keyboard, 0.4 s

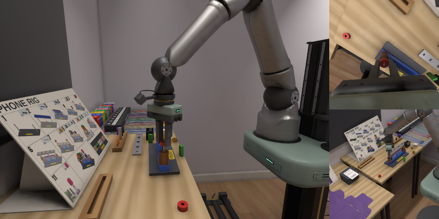R -4 216 555, -1 100 0, -71 0 70, 25. Base. Camera 1129, 0 20 98, 100 1 0

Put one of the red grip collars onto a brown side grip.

> f5 q37 x25
